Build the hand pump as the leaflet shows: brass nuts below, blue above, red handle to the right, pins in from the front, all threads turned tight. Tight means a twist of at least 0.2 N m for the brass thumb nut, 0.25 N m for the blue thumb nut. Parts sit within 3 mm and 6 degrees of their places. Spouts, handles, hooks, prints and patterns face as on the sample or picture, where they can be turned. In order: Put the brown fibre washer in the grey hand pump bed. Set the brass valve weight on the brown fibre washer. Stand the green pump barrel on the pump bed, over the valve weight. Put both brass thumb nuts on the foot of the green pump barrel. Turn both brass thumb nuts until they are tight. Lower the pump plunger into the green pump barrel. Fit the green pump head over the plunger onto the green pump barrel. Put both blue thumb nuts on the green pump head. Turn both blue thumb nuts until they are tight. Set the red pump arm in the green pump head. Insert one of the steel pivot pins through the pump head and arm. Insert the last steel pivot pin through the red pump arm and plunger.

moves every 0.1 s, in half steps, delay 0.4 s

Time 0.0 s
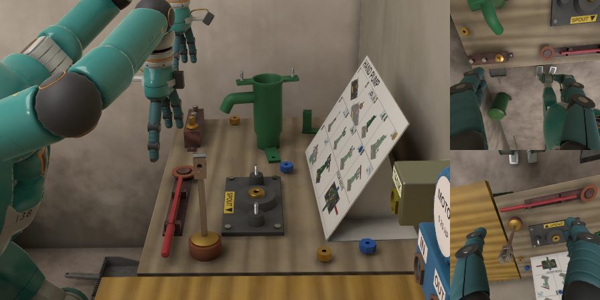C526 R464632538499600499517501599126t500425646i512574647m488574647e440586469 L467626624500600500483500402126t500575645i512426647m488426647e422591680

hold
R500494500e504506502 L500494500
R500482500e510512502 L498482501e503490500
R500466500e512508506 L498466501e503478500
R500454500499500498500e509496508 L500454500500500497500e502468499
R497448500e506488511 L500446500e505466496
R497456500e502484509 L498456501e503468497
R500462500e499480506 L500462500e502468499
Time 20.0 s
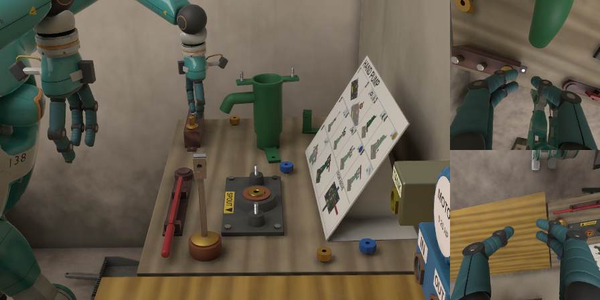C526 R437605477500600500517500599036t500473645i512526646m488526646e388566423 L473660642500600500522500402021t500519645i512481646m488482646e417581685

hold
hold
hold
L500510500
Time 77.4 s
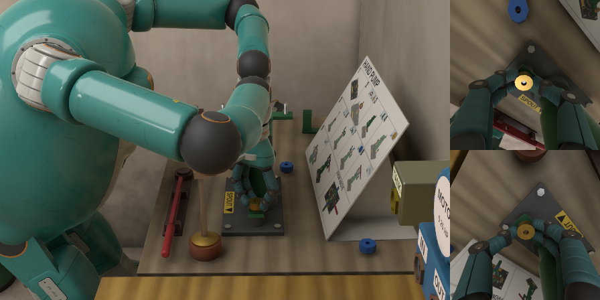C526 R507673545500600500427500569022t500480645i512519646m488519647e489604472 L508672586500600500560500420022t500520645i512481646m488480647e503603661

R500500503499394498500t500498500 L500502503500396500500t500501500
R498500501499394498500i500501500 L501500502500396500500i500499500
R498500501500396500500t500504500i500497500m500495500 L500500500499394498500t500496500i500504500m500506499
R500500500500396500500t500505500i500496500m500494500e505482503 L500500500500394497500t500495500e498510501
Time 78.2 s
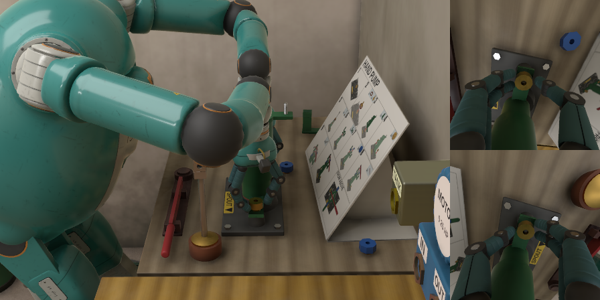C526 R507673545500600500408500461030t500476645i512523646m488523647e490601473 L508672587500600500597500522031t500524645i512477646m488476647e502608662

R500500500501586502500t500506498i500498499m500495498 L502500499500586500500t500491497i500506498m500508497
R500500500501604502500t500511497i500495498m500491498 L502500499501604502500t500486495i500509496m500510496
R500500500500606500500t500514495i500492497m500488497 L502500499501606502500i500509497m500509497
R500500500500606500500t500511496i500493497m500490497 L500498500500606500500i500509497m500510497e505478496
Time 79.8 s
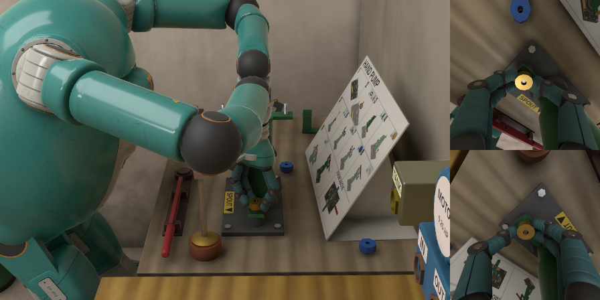C526 R507673545500600500424500565025t500478646i512520646m488520647e490604472 L508672586500600500564500423025t500522645i512480646m488479646e503603661

R500500500499394498500t500505500i500497501m500495500 L498502501499394498500t500496500i500504500m500504500
R498500501500394500500i500496501m500494500 L501500502499396498500
R498500501500404500500t500505500i500495500e504484502 L501500502499404498500m500505500e496510501
R500500500500444500500t500505500i500494500m500494500 L498500501500442500500t500495500i500504500m500505500
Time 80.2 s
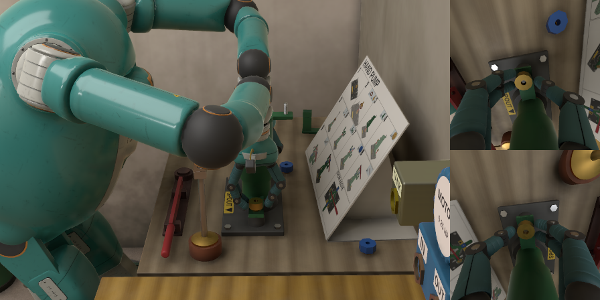C526 R507673545500600500400500500031t500475646i512523646m488524647e490602473 L508672586500600500598500483030t500524645i512477646m488477646e503605661

R500500500500492500500t500503499i500497499m500497499 L500500500500492500500t500499500i500500501m500501500
R500500500500546500500t500508497i500494498m500494498 L502500499501546502500t500495498i500503499m500504498
R500500500500586500500t500512495i500491496m500491496 L502500499501586502500t500491496i500507497m500507497
R502500499501602502500t500513495m500490496 L502500499500604500500t500488495i500510496m500509497
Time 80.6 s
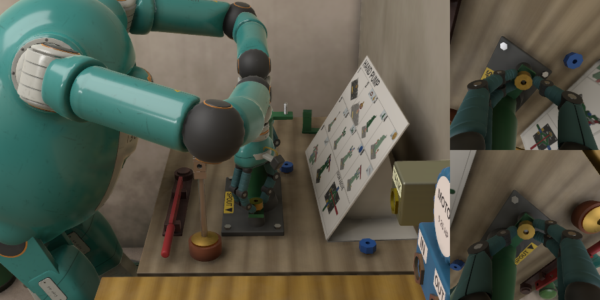C526 R507673545500600500428500430023t500479646i512520647m488520647e491599473 L508672587500600500583500556024t500521645i512480646m488479647e502609662

R502500499501606502500t500514495i500490497m500490497 L500500500500606500500
R499498498500608500500t500513495m500490497 L499498498501606502500t500489496m500509497
R499498498500606500500e499506498 L499498498501606502500e506478495
R499500498500606500500 L499498498500608500500
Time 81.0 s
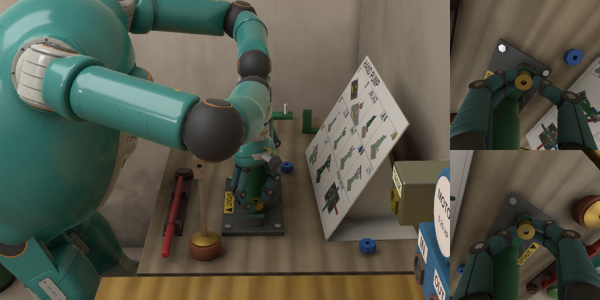C526 R507673545500600500413500451020t500481645i512518647m488518647e491600473 L508672587499600500594500533021t500519645i512481646m488481646e502608661

R499498498500598500500t500510497i500493498m500492498 L499498498500600500500t500491497i500507498m500507498
R500498500500560500500t500503499i500497499m500497499 L500498500501560502500t500497499i500502499m500502499
Rt500499500i500501500m500501500 Lt500501500i500499500m500499500
R500500500500498500500t500498500i500502500m500502500 L498498501500496500500t500502500i500498500m500498500
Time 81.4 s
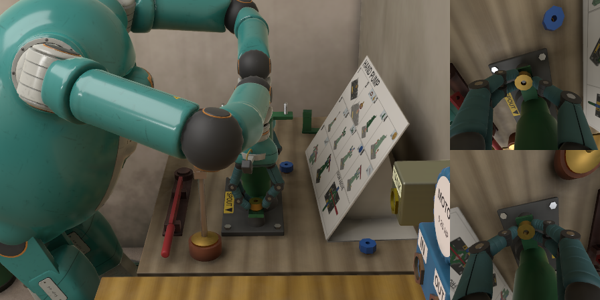C526 R507673545500600500404500529019t500481645i512518647m488518647e490603473 L508672586500600500589500455020t500518645i512482646m488481646e503604661

R500500500500484500500t500497500i500503500m500503500 L498500501499484498500t500503500i500497500m500497500
R500500500500450500500t500496500i500504500m500504500 L501500502499450498500i500497500m500497500
R501500502500414500500i500504500 L501500502500414500500t500502500
R501500502500398500500m500503500 L500500500500398500500
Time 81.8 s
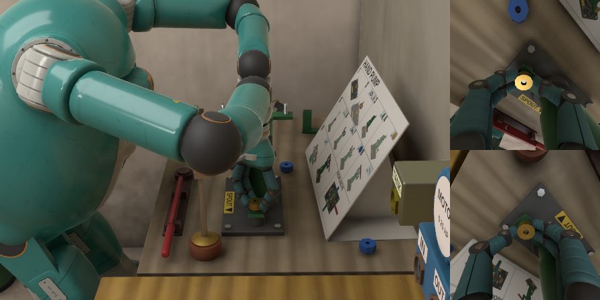C526 R507673545500600500427500569021t500480646i512519647m488519647e490604473 L508672586500600500560500420022t500520645i512481646m488480646e503603660

R498500501499396498500e504482502 L500500500499396498500t500502500i500499500m500499500e497510503
R498500501499396498500t500499500 L500500500499394498500i500498500
R501498502500394500500t500505500i500495500m500495500 L500500503499394498500t500496500i500503500m500503500
R500500503500394500500m500494500 L500502503500396500500i500504500m500504500
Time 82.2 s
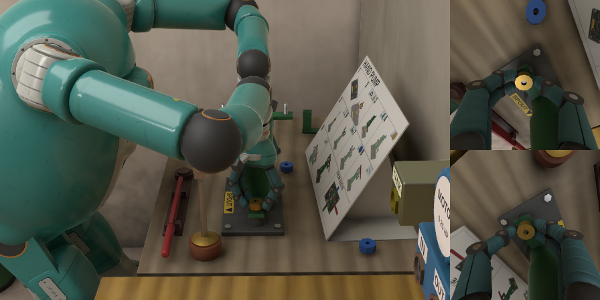C526 R507673545500600500408500538029t500476646i512523647m488523647e490603473 L508672586500600500584500446028t500523645i512478646m488477646e503604661

R498500501499402498500t500505500i500494500 L498500501500404500500
R500500500500442500500t500505500i500494500m500494500 L500500500500442500500t500496500i500504500m500504500
R500500500500492500500t500504499i500496499m500497499 L500500500500492500500t500501500i500499500m500505500
R500500500500548500500t500509496i500494497m500493497 L502500499500546500500t500499500i500501500m500501500e504484499
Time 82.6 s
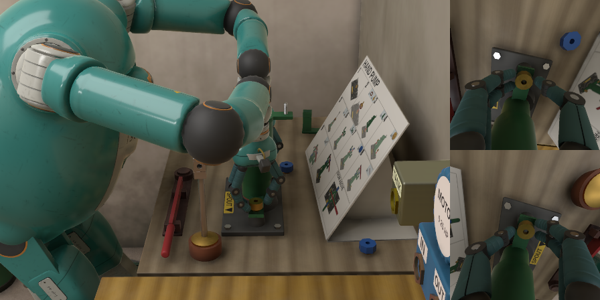C526 R507673545500600500408500461030t500476646i512524647m488524647e491600473 L508672587500600500597500523030t500524645i512477646m488477646e502607661

R502500499500588500500t500513494i500491496m500490496 L502500499500586500500t500494498i500505499m500504499
R502500499501602502500e499506498 L500500500501604502500t500490497i500507498m500505498
R502500499501606502500t500513495i500490497m500489496 L500500500501606502500
R499498498500608500500 L500500500500606500500t500491497i500507498m500507498
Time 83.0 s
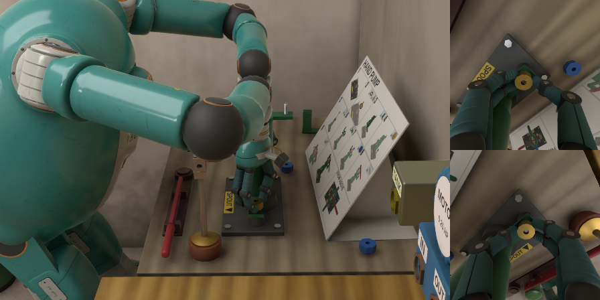C526 R507673545500600500432500426022t500480646i512519647m488519647e491599473 L508672587500600500580500560023t500520645i512481646m488480647e501610662

R499498498500606500500 L500500500500606500500t500491497
R499498498500606500500 L499500498501606502500t500490497i500508498
R499498498500600500500 L499498498501600502500t500489496m500508497
R499498498500562500500 L500500500500562500500t500488495i500509497m500509497
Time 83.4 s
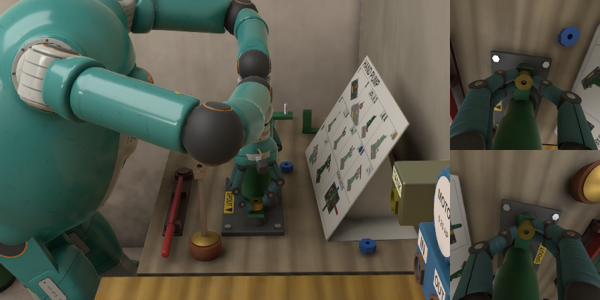C526 R507673545500600500401500489020t500481645i512518646m488518647e490601473 L508672586500600500600500494021t500519645i512481646m488481646e503606661

R500498500500522500500 L498500501500522500500t500487495
Li500510497
Li500509497
hold
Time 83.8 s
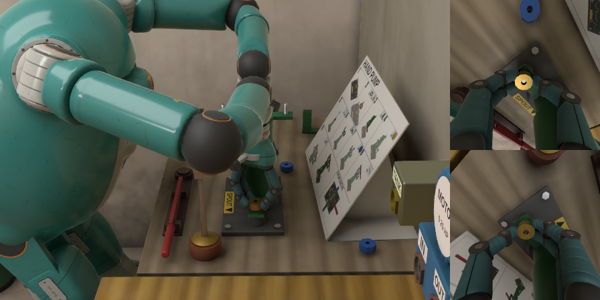C526 R507673545500600500422500562020t500481645i512518646m488518646e490604473 L508672586500600500566500425021t500519645i512481646m488481646e503603660

hold
hold
R497496500
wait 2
R498498501500498500500t500510497i500493498m500492498 L500498500500498500500t500491497i500507498m500507498
R500498500500496500500t500503499i500498499m500497499 L500498500500496500500t500497499i500502499m500502499
R500498500500494500500t500499500i500501500m500501500 L500500500500492500500t500501500i500499500m500499500e500492500
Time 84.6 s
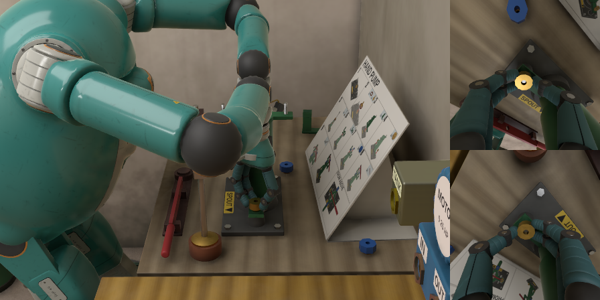C526 R507673545500600500428500570020t500481645i512518646m488518646e490605472 L508672586500600500559500419020t500519645i512482646m488482646e503603661

R500498500500486500500t500498500i500502500m500502500 L501500502500484500500t500502500i500498500m500498500
R498498501500450500500t500497500i500503500m500503500 L501500502500450500500t500503500i500497500m500497500
R498498501500414500500t500496500i500504500m500504500 L500500503499414498500t500504500i500496500m500496500
R501498502500398500500 L498500501499398498500
R501500502500396500500m500503500e505482503 L498500501500396500500m500498500
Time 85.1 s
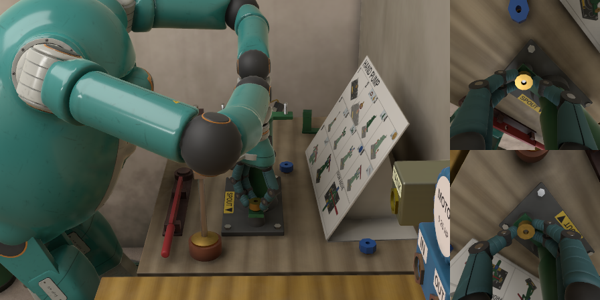C526 R507673545500600500426500568022t500480645i512519647m488519647e490605473 L508672586500600500561500421022t500520645i512481646m488481646e503603660

R500502500499394498500 L500500500500396500500t500501500
R500500500499394498500t500505500i500495500m500495500 L501500502499394498500t500496500i500504500m500504500
R500500503500394500500 L501500502500394497500t500495500i500505500m500505500e497510503
R500500503500404500500t500505500i500495500m500494500 L498500501502404499500t500495500i500505500m500505500
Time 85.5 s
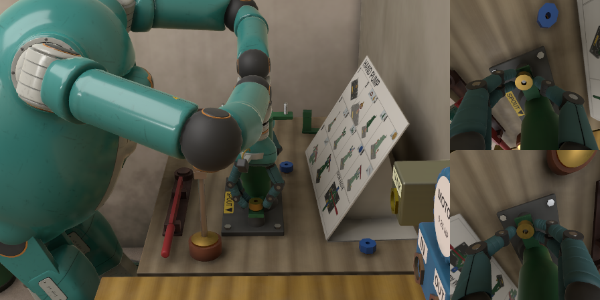C526 R507672545500600500402500520029t500476646i512523647m488522647e490603473 L508672586500600500593500464030t500524645i512477647m488477647e503605661

R500500500500444500500m500498500 L500500500500444500500t500495500i500505500m500502500
R500500500500492500500t500505498i500496498m500497498 L500500500500492500500t500497499i500502499m500502499
R500500500500546500500t500510496i500492497m500493497 L500500500500546500500t500493497i500505498m500506498
R502500499500586500500t500513494i500490496m500490496 L502500499500586500500t500488495i500509497m500510497
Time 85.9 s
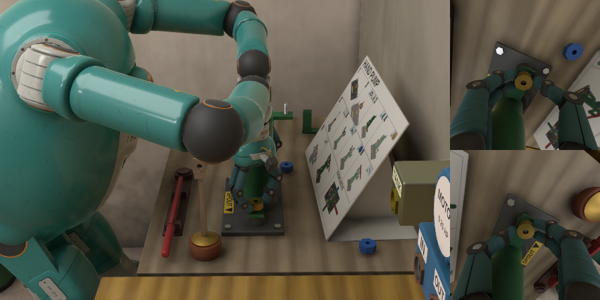C526 R507673545500600500417500444025t500478646i512521647m488521647e491600473 L508672587500600500591500541026t500522645i512479647m488478647e502608662

R500498497500602500500t500512495m500491497e499506498 L502500499501602502500i500509497m500510497
R500498497500606500500t500512496i500490497m500491497 L500498497501606502500t500488496i500510497m500510497
R499498498500608500500 L500498497501606502500i500509497m500510497
R499498498501608502500 L499498498501606502500e504480499
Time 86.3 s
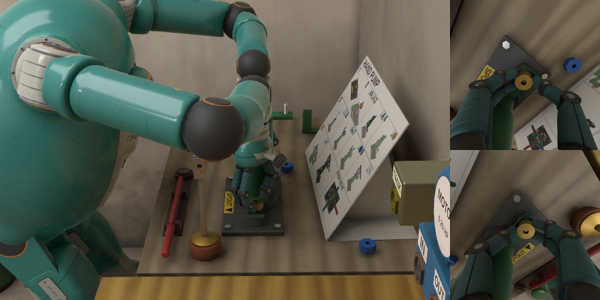C526 R507673545500600500423500436021t500480645i512519646m488519646e491600473 L508672587500600500587500550022t500520645i512481646m488480647e502608661

R499498498503606500500 L499498498501608502500
R499498498502598499500 L499498498500600503500
R499498498500562500500 L498498501498562501500
R500498500500524500500 L498498501500524500500
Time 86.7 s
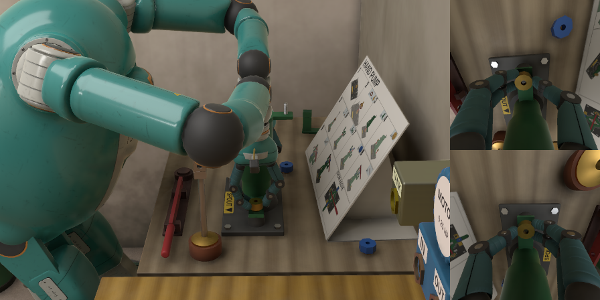C526 R507673545500600500400500509020t500481645i512518646m488518646e490602473 L508672586500600500597500474021t500519645i512482646m488480646e503606661

hold
hold
L500500500500498500500t500490496i500506498m500506498
L500500500500496500500t500497499i500502499m500502499
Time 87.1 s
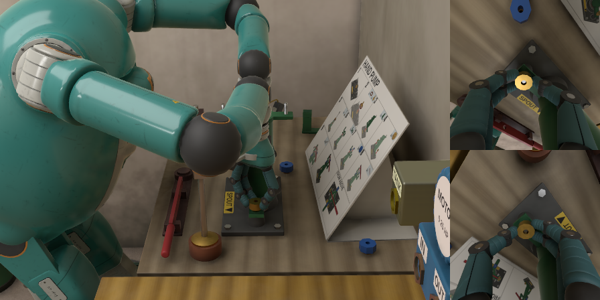C526 R507673545500600500427500568020t500481645i512518646m488518646e489605472 L508672586500600500561500420020t500519645i512482646m488482646e503603661

L498498501500494500500t500501500i500499500m500499500
L498498501500486500500t500502500i500498500m500498500
L500500500499452498500t500503500i500497500m500497500
L500500500499416498500t500503500i500496500m500496500
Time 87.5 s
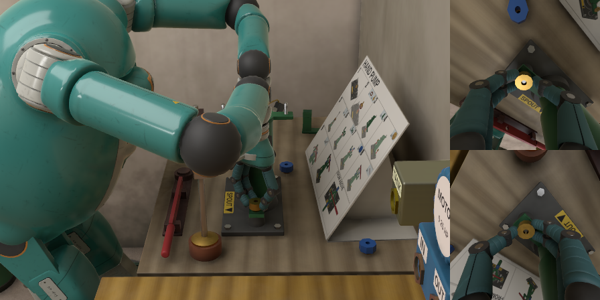C526 R507673545500600500428500569020t500481645i512518646m488518646e489605472 L508672586500600500560500420020t500519645i512482646m488482646e503603660

L500500503500400500500t500503500e498508501
L500500503500396500500
L501500502499396498500i500498500
L500500500499394498500t500495500i500504500m500504500
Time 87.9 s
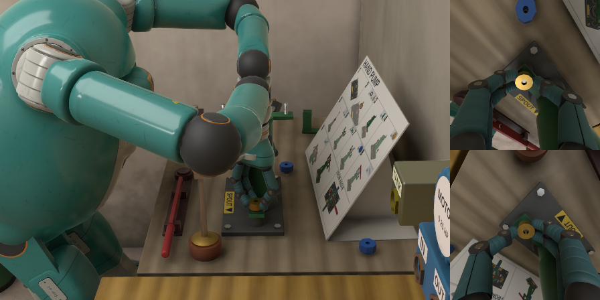C526 R507673545500600500428500569020t500481645i512518646m488518646e489605472 L508672586500600500573500432025t500522645i512480646m488479647e503604661

L498500501499394498500m500505500
L498500501500402500500t500495500
L500500500500444500500t500495500i500505500m500505500e499502498
L500500500502492499500t500497499i500501500m500502499
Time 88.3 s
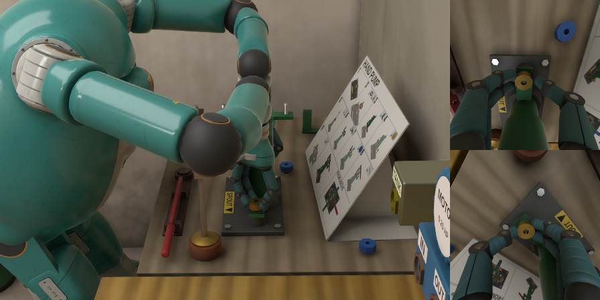C526 R507673545500600500428500569020t500481645i512518646m488518646e489605472 L508672587500600500600500502031t500524646i512477646m488477647e502606661

L500500500500546500500t500493497i500504499m500505498
L500502500501586502500t500489495i500508497m500509497
L500500500501604502500t500487495i500510496m500509497
L499500498501608502500
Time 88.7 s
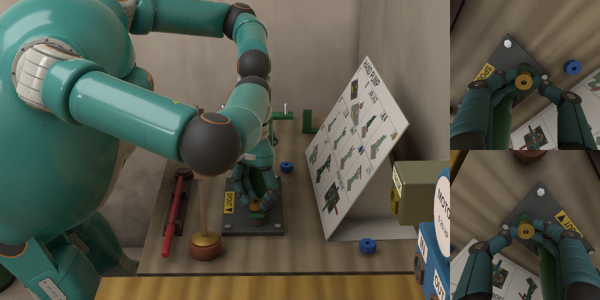C526 R507673545500600500428500569020t500481645i512518646m488518646e489605472 L508672587500600500578500562023t500520646i512481646m488480647e502609662

L498500501501608502500m500507498
L498498501501608502500
L500498503501608502500e504478499
L500498503500602500500
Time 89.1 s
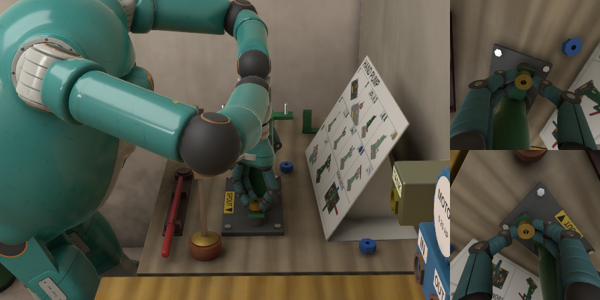C526 R507673545500600500428500569020t500481645i512518646m488518646e489605472 L508672586500600500599500514020t500519645i512481647m488482646e502607661

L500498503500564500500
L503498503502526499500
Li500512496m500503498
hold
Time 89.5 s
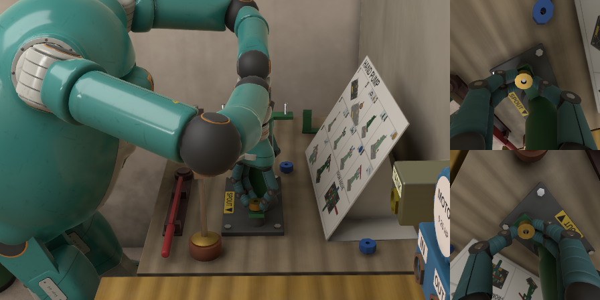C526 R507673545500600500428500569020t500481645i512518646m488518646e489605472 L508672586500600500579500439020t500519645i512481646m488483646e503604660

Rt500510496i500493498m500493498 L505498506500500500500t500491497i500509497m500502499
R498500501498498501500t500503499i500498499m500498499 L505498506500498500500t500497499i500503499m500501500
R498500501498496501500t500499500i500501500m500501500 L505498506502496499500t500501500i500499500m500499500
R500498500500494500500t500498500i500502500m500502500 L505498506502494499500t500502500i500498500m500498500
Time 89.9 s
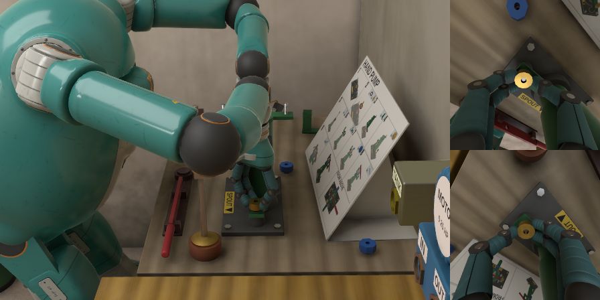C526 R507673545501600500428500569020t500481645i512518646m488518646e489605472 L507672585500600500559500419019t500518645i512480646m488485646e503602660

R500500500500492500500t500497500i500503500m500504500 L505500506502492499500t500503500i500497500m500496500
R500500500500490500500t500496500i500504500m500505500 L505500506502488499500t500504500i500496500m500495500
R500500500500482500500t500496500i500505500m500506500 L504498505500480500500t500505500i500497500m500491501
R500500500500452500500t500497500m500504500 L504498502500452500500t500504500m500491501
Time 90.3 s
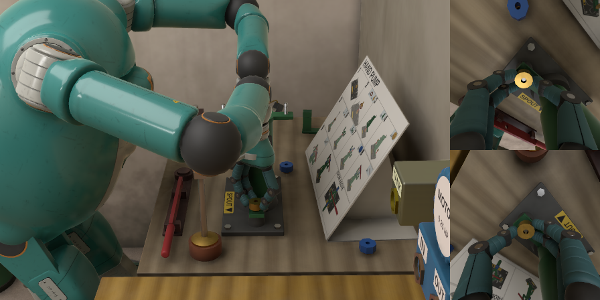C526 R507673545500600500427500568022t500480645i512519646m488519646e490605473 L507672586500600500560500420021t500520645i512479647m488485646e503603660

R501500502500422500500i500502500m500502500e504484502 L503500500499422498500
R501498502500410500500 L500502500499410498500m500498500
R501498502500408500500 L498500501500408500500
R500500503499406498500 L498500501500406500500e500508500
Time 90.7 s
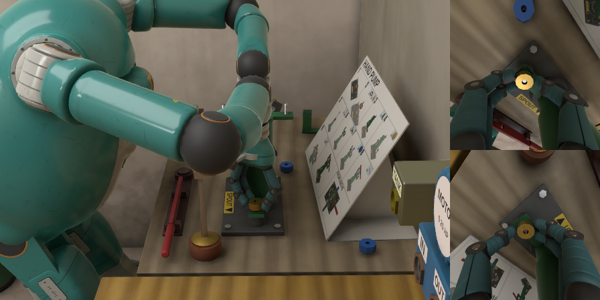C526 R507672545500600500421500561030t500476646i512523647m488523646e489604472 L508672586500600500567500426030t500524645i512475647m488480646e503603661

R500500503499412498500t500504500i500496500m500496500 L500500500499412498500t500496500i500504500m500504500
R498500501500442500500t500505500i500495500m500490500 L500500503500442500500t500495500i500505500m500510500
R500498503500474500500t500505500i500495500 L500498503500474500500t500495500i500505500
Rt500505500i500495500m500495500 Lt500495500i500505500m500505500
